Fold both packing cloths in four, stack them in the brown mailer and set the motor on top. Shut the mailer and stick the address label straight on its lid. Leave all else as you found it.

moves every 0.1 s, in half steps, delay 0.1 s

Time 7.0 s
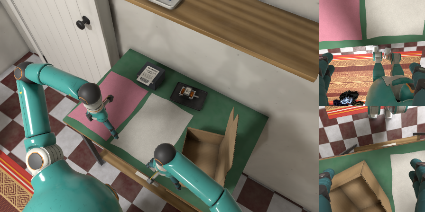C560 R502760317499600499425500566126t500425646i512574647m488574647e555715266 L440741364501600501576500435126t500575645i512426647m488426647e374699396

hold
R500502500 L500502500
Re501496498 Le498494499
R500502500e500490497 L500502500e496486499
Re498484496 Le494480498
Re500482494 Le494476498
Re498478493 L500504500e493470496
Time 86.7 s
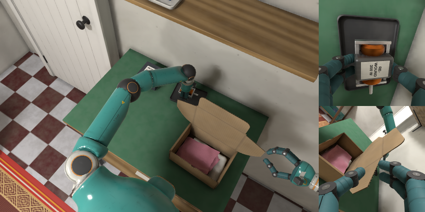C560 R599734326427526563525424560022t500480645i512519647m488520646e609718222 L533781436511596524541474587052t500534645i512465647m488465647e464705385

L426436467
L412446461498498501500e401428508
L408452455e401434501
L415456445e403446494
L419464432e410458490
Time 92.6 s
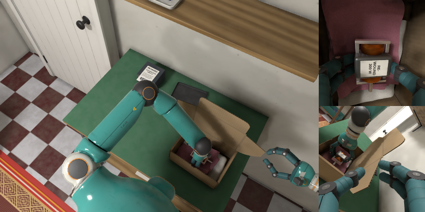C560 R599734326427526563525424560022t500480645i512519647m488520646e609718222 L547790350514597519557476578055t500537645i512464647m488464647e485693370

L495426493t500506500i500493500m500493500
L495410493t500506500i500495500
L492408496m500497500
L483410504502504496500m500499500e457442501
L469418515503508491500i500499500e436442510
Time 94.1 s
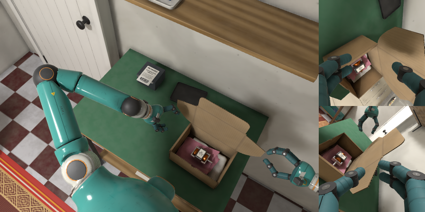C560 R599734326427526563525424560022t500480645i512519647m488520646e609718222 L508751378567572517561434543069t500544645i512458647m488458647e403682378

L458508566513518476500e432530465
L471504549509512482500e461516476
L485504527505506489500e482506488
L495500511
hold
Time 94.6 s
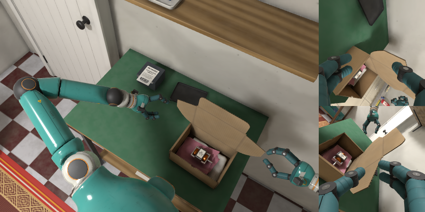C560 R599734326427526563525424560022t500480645i512519647m488520646e609718222 L499752391580559514553421530069t500544645i512458647m488458647e385689370

hold
B499500500
B491502498
B476506496
B463509493
L490494492 B456511492
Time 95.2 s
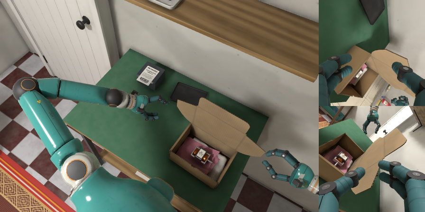C560 R597735324427526564525424560022t500480645i512519647m488520646e606718218 L498753389580559513554421530069t500544645i512458647m488458647e383689368

B459510493
B471507495
B487503498
hold
hold
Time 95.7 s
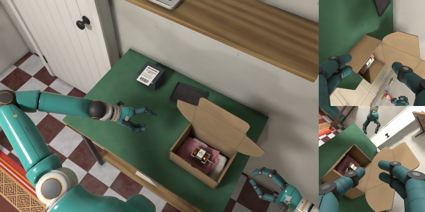C560 R583734308429526565526424559022t500480645i512519647m488520646e591718203 L485752375580559512554421529069t500544645i512458647m488458647e371689358

hold
hold
hold
hold
hold
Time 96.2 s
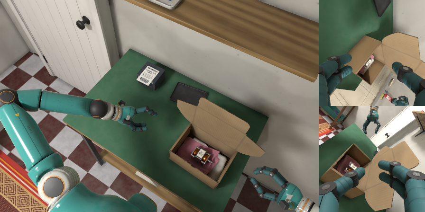C560 R583734308429526565526424559022t500480645i512519647m488520646e591718204 L486752376580559512554421529069t500544645i512458647m488458647e371689358

R514494522t500491500i500509500m500508500e507524530 L521496522t500498500i500502500m500502500
R528488541t500483500i500517500m500517500e511544556 L539492543t500493500i500505500m500505500
R537490554500498500500t500476500i500524500m500523500e511548576 L557492560500498500500t500497500i500502500m500502500
R539490556i500519500m500519500e507542584 L564492570t500501500
R536486556t500489500e502532588 L566486573t500502500m500499500
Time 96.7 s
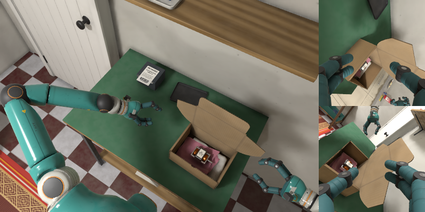C560 R589733316428526565526424559052t500464646i512534647m488534647e593725214 L493751384580559512554421529062t500539645i512461647m488461647e380687363

R535488554500500500500e498516586 L562488571500498500500
R533490555 L564490570500496500500
R530490557500500500500 L566488573
R512498561 L564488570
R492504563 L559490563502498499500
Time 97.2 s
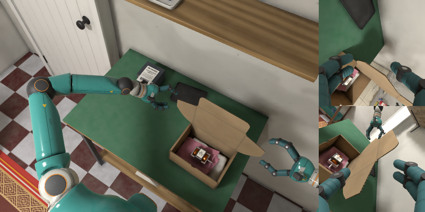C560 R598730331427526564525424560074t500454646i512545647m488545647e593728238 L511747403580559513554421530064t500541645i512460647m488460647e398691372

R478510561 L547492550
R470510557502500499500 L534494537
R461508548503498498500 L517496520
R453504544506498495500
R448502541508500494500e496510505
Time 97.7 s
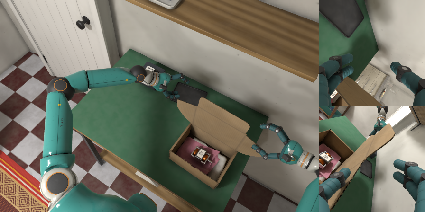C560 R591732348427526563524423559074t500454646i512545647m488545647e589729252 L522746415580559513553421530064t500541645i512460647m488460647e410697376

R446502537505500494500e498508504 L500500500
R452500533505498494500e497508510
R460502530508498494500e495510511 L504502499
R475498516515498487500 L527502493
R487496499525498477500 L551502488
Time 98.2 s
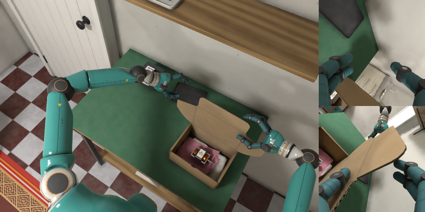C560 R578732357428526564517417553074t500454646i512545647m488545647e588731253 L523746415580558514553421530064t500541645i512460647m488460647e412696376

R494498492533498471500 L555508484
R493498490537498466500 L545504484
R488496491535500460500 L515502479
R483498490532504456500e510506456 L485500469
R482498489530506456500e510502453 L471498464
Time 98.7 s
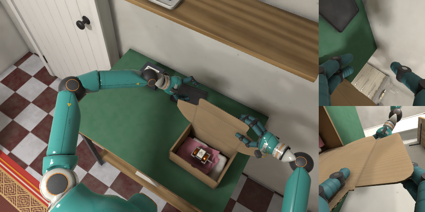C560 R576731355434527570492405529075t500453646i512546647m488545647e589735247 L533747410580559513553421530064t500541645i512460647m488460647e419695376

R482500489528506454500e510502456 L473500463500498500500
R487502492525504459500t500502499e507502465 L479504471498494501500
R489504495520502466500t500503499i500499499 L483502477498488501500m500499500
R490504497516502468500 L486500481498486501500e530414466
R490506497513502473500t500502500i500498500 L485504476497490502500e517446480
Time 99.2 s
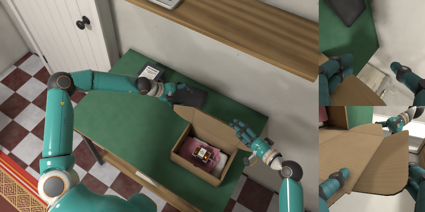C560 R571731353448532579459409509076t500453645i512547647m488545647e591736236 L527747402579558517551421533064t500541645i512460647m488460647e416683372

R493506498510502480500 L487508479495492504500e487496499
R494504502508500484500 L491500494497488500500e471526511
R494508502507500485500i500498500 L492502499499486498500e471534514
R493504500505500484500t500499501 L495492496500488497500
R496504501507500485500t500499501 L494496492500488500500
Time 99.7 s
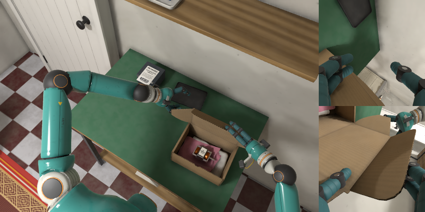C560 R570732352455534583443418503073t500455645i512546646m488545647e592735232 L524747399577559525548421539064t500541645i512460647m488460647e412682371

R496506501507500485500t500499501i500497501 L493500490500488500500
R493508500507502482500t500498500 L493500488497488500500
R490518500511504472500 L491502477494482499500
R489532498515504467500 L490502466493476498500
R492550499509506478500t500497500 L496502458489474496500
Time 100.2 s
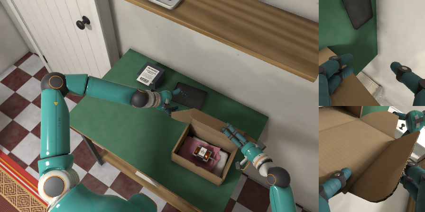C560 R568734351462534586431427499073t500455646i512546647m488545647e592734230 L521747396574559532542422546064t500541645i512460647m488460647e409686373

R495562504501510494500t500496500 L505502456485478493500
R503566508496510505500t500498500 L512502462484482492500e518506504
R507564510495506511500t500501500 L513502473487486492500e520504503
R502562503t500501500i500495501 L509502486492492496500
R496550498497502500500
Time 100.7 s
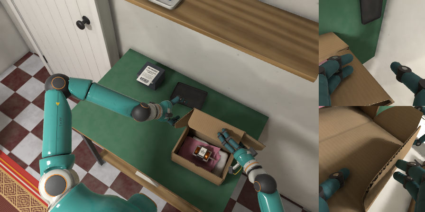C560 R568748352469533589428430501077t500453646i512548647m488546646e590742226 L522748386571559539527426562064t500541645i512460647m488459647e412689374

R496508495i500493500 L502500499
R500456500498498497500m500497500e509468506
R504418502499492496500e512454513
R508410497499488498500
R520430483494490512500 Lm500498500
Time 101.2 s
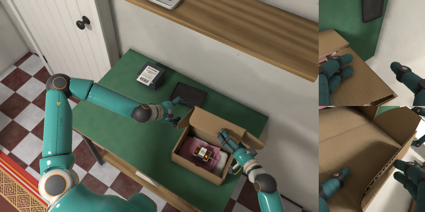C560 R568740352467534588426432499074t500453646i512543647m488546646e592735228 L523748385571559539526427562064t500541645i512460647m488460647e412689374

R538454467489494523500i500500499
R554478445493498520500i500503500
R563496434494502512500i500504500
R568510447487516517500
R567516470479530528500e502470459
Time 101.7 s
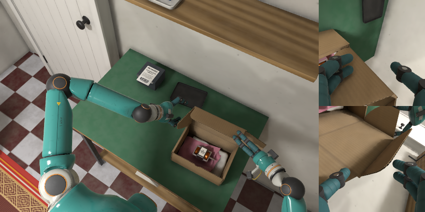C560 R578732341460535585436423501074t500453646i512544647m488545646e592734220 L523748385571559539527427563064t500541645i512460647m488460647e412689374

R563520488474538536500e503462473
R558520497473540537500
R556520499473540537500
R554522500473540537500
R554520500472540536500
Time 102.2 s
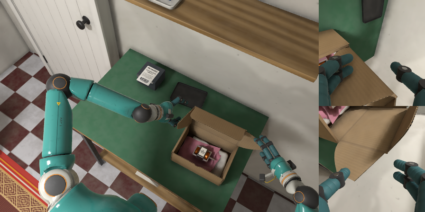C560 R595737337476544586469412536075t500453646i512545647m488545646e593725215 L523748385571559539527427562064t500541645i512460647m488459647e412689374

R555520504473540535500
R554520520478534531500
R550522538482526526500
R536520546489514513500
R522514543497506502500
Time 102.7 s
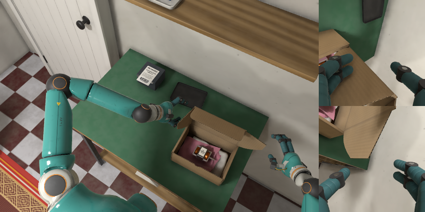C560 R611744342488558580512421560075t500453646i512545647m488545646e594722226 L523748385571559539527427563064t500541645i512460647m488459647e412689374

R510508527
hold
R500500500500500500500
hold
hold
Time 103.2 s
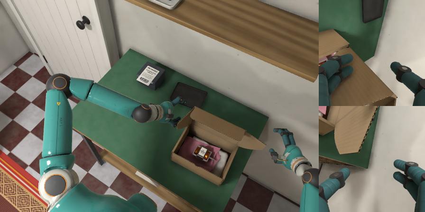C560 R613745346489559580513421560075t500453646i512545647m488545646e594723230 L523748385571559539527427562064t500541645i512460647m488459647e412689374

hold
hold
R502500499
hold
R502498499
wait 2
Lm500500499
R498502514500498500500t500505500i500495500m500495500
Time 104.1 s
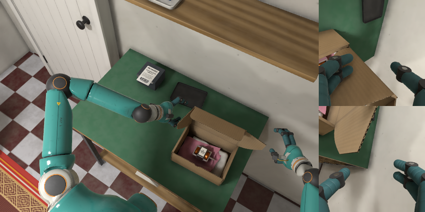C560 R613745346489559580513421560075t500453646i512545647m488545646e594723230 L523748385571559539527427562064t500541645i512460647m488459647e412689374

R490504540500494500500
R482504560500490500500t500501500i500499500m500499500 Lm500499500
R481506571500488500500t500507500i500495500m500495500
R481504566500490500500t500501500i500499500m500499500e486498572
R484504552500492500500t500505500i500495500m500495500 Lm500499501
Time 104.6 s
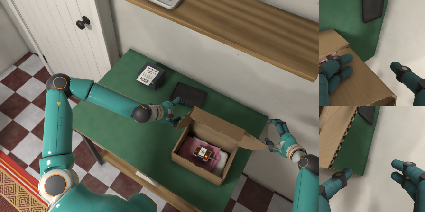C560 R609746361482559579508421561063t500460646i512540647m488540646e591724247 L523748386571559539527427563064t500541645i512460647m488460646e412689374

R487500522t500499500i500501500m500501500
R485500489m500501500
R481500464t500498500
R476500458
R479500461500504500500
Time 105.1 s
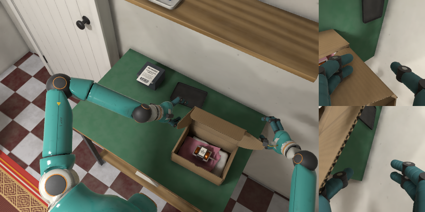C560 R604746359481559579507421561064t500459646i512540647m488540646e592725243 L523748385571559539527427562064t500541645i512460647m488459647e412689374

R482502466498512501500
R484502465500524503500t500499500
R483502463501534504500 Lm500501500
R478502464499536506500
R471500471499532508500e502470462
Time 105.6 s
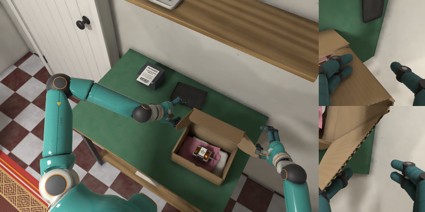C560 R600747350496559581520421558064t500459646i512540647m488540646e594722230 L523748385571559539527427562065t500541645i512460647m488459647e412689374

R465500479499528513500
R459498485502526516500
R461502491500522517500
R467502499500516517500
R476504505498506521500 L500502500493502498500
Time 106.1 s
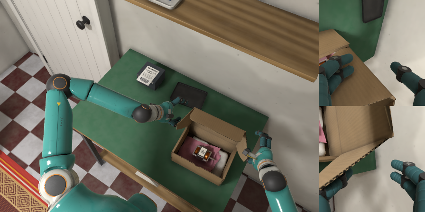C560 R590747346508559581543425550065t500458646i512540647m488540646e594718224 L523748385571559539527427562064t500541645i512460647m488461647e412689374

R488506504496494525500 L500502497481506494500m500498499
R496506505495484531500 L500504497471510491500
R498506507494478536500 L502504496465512489500
R496506505495480534500 L502504496467512489500m500498500
R496504505496484525500 L502500496476508491500e498484494
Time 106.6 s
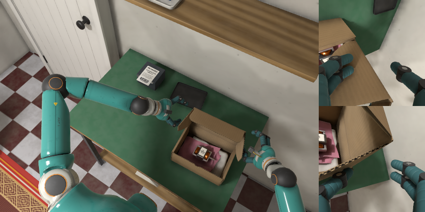C560 R588749347481561577555442560064t500459646i512540647m488540646e594722228 L523749384578560518528442576064t500541645i512460647m488461646e408689374

R495502504497488520500 L500500497482506493500
R497502502497490517500 L500502497484506495500m500497501
R497506502497490517500 L502504499484506495500
R495504504498488514500 L506502501488508497500
R492504506497484510500 L508502497492514499500e491546514
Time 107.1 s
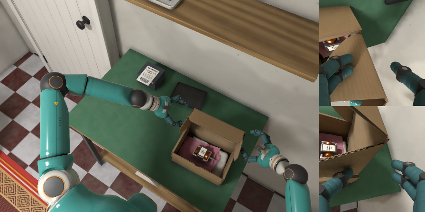C560 R587749348465558573557451566064t500459646i512540647m488540646e594725232 L524750384581558505530451582064t500541645i512460647m488459647e409685372

R490502507498480507500 L508502494494520499500e487560517
R490502507496478505500t500498499 L510500493494522499500
R489500508498472504500 L514500489494528499500
R484502512497462502500t500498500 L519502486496538501500
R478504511497458502500 L521504485496542501500
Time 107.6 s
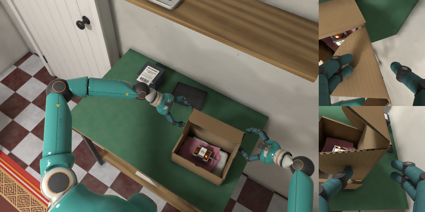C560 R584750350444557560540455580065t500459645i512540647m488540646e591728246 L527750381579558481550456574064t500541645i512460647m488459647e409703377

R475506506495460504500 L519506481496542498500
R467514492497466502500 L511514467496534498500m500499500
R458522474497478500500 L500522450497522500500
R459532458497490500500e512520459 L490528446500510500500
R466536453e516522441 L478536447m500501500
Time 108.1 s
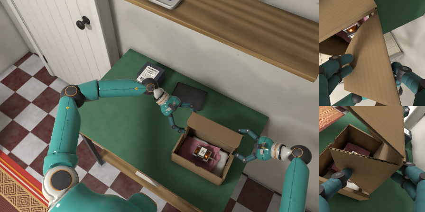C560 R575754345430558542518458589066t500457645i512540647m488540646e589730252 L528754371571557459568458560068t500544645i512460647m488457647e415712378

R474540457 L475542456500498500500i500501500m500501500
R485542466500504500500 L475548466498496501500t500493500i500504500m500504500
R495530479500506500500t500501501 L481538481498496501500t500488499i500507499m500507499
R498514491 L490522493t500482498i500510499m500511499
L494510499500498503500t500484498
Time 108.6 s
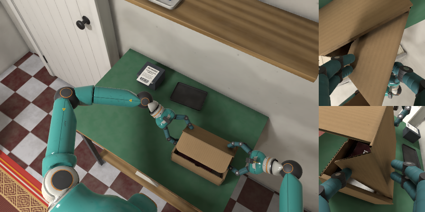C560 R571763337431558544521458588067t500456646i512540647m488540646e591735241 L524762364573556461566457561064t500543645i512465646m488460646e409714378

Rt500503500 Lt500488499
R498498501 Lt500493500i500499500m500502500
Rt500504499 Lt500496500i500497500m500500501
L500500500500500500500t500496500
L500500500m500499500
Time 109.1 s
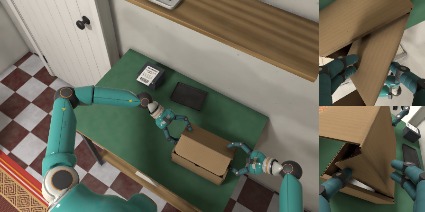C560 R571763337431558543520458588065t500458646i512540647m488540646e591735241 L524762364572557461567457561056t500539645i512468646m488464647e409714378

hold
hold
L500500500500500500500
hold
Lt500494499i500501500m500502500
hold
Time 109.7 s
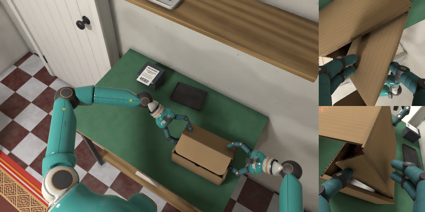C560 R571763338431558543521458588064t500459645i512540647m488540646e591735241 L524762364572557461567457561056t500538645i512468646m488463646e409714378

hold
R525490487t500500501i500502500m500502500 L498506497500498503500t500496500i500500501
R548478474498500501500 L496510498t500499500i500496501m500499500
R549466472490510510500t500499500 L496508498t500503500i500492500m500496500
R531462475480524520500 L499506498t500505500i500491500m500494500
R517458480475532526500t500498499 Li500493500
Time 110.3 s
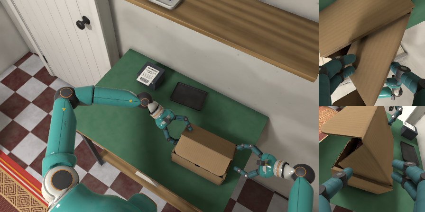C560 R580756332430556545531467589067t500458646i512542647m488542646e592732237 L524763364572557461567457561064t500542645i512462646m488460646e409714378

R505458484470536530500t500499500 Lt500503500m500496500
R499460486468538531500t500499500 L500502500500498500500t500501500
R498460484466540532500e508470460
R499462486468540531500e505466459 Lm500499501
R493462490471536529500 Lt500499500m500500501
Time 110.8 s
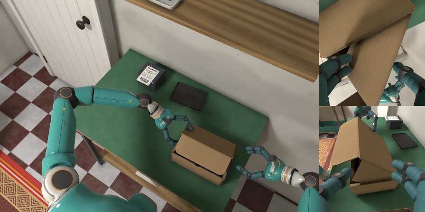C560 R580745328433551554565505575068t500457645i512542647m488542646e594725227 L524763364573557461566457561071t500545645i512458647m488456646e409714378

R467474509478524521500 Li500501500
R440488529487514512500 Lt500495500i500504500m500504500
R436494535 Lt500491500i500506500m500507500
R449500525 Lt500488499i500507499m500509499
R466518508506496495500 Lt500491499i500504499m500507499
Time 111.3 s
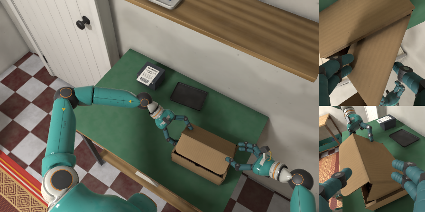C560 R569741333435550557573520565068t500457645i512542647m488542646e594722227 L524763364573557462566457561067t500544646i512462647m488458647e409714378

R480534493513490488500 Li500502500
R489538488520486483500 Lt500496500i500499501m500502500
R490538493523482481500e499520488 Lt500497500i500498501m500501500
R493538500525482479500 Lt500498500i500498500m500499500
R496540505526480478500 L494498502t500498500i500498500
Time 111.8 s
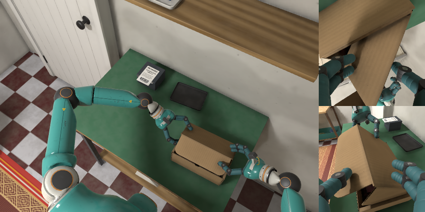C560 R564751333435550557565497576068t500456645i512542647m488542646e594728225 L524763364572557461566457561063t500542645i512463647m488461646e409714378

R498538511525480479500 L472484516t500499500
R499544513522482479500 L445472530500498500500i500496500m500499500
R497546510522484479500t500501500 L426466542508494501500t500502500i500495500m500498500
R494548502522484479500 L423468544518488504500
R490546493518488484500t500503500 L439478532529482506500t500502500
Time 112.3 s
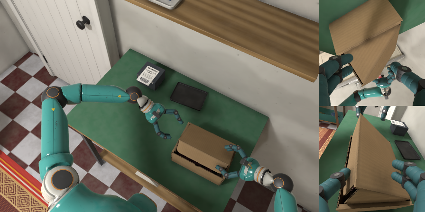C560 R563761334435550557550472582070t500455645i512542647m488542646e592735227 L511758371573559467565455562066t500542645i512459647m488459646e399711376

R489540486513492488500 L460492520536478506500
R487530479508494494500t500503500 L474498509536478506500e475438479
R485524476503496498500t500503500 L480498507531480505500e487444482
R485522476502498496500 L482500506529482506500e491464487
R485526479505494494500t500503500i500497500m500495501 L482500506529482506500
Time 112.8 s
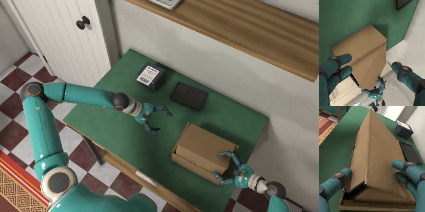C560 R560769329436550558542459581071t500458645i512542647m488550646e591740221 L501756376573568503555438556068t500543645i512458647m488458646e388694369

R487534485507492492500t500506500i500495500m500491501 L482502506529480506500
R489538488507492492500t500498500i500501500 L482500509534478505500
R490536490508492491500t500497500i500502500m500490500e495514494 L478500511539476506500
R492530493508492494500m500490500e496512495 L472502523541474505500
R496516498503496498500 L464502542537472500500
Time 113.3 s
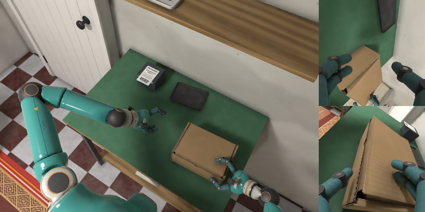C560 R557778326435550558533450580069t500457645i512541647m488545647e589745218 L495756380565565540548424545068t500543645i512458647m488458646e387696370

R498492494m500491500 L456506565532472496500
R497460482 L452508583524476492500
R502442479500498497500m500498500 L454508583516482491500
R508446487m500503500 L465508563510488493500
R514456495499496496500m500504500 L476508545506492495500
